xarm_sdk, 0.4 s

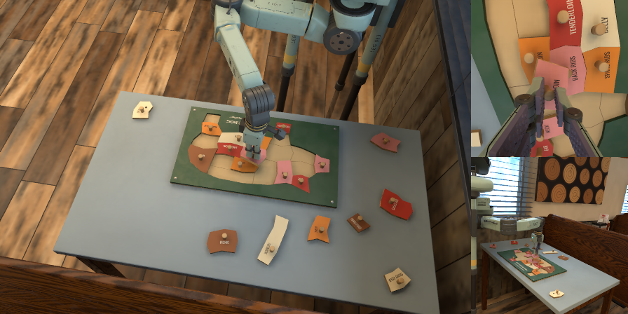R 562 -216 86, 0 1 -100, -98 19 0, 12. Base. Camera 1175 -182 1069, -51 -8 -86, -16 99 0
arm.set_servo_cartesian([562.2, -216.2, 86.1, 179.9, 0.6, -100.9])
arm.set_gripper_position(87)
base.move(0.0, 0.0, 0.0)

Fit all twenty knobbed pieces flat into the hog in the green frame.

arm.set_servo_cartesian([575.1, -304.7, 84.7, 179.9, 0.2, -81.1])
arm.set_gripper_position(53)
base.move(0.0, -0.1, 0.0)
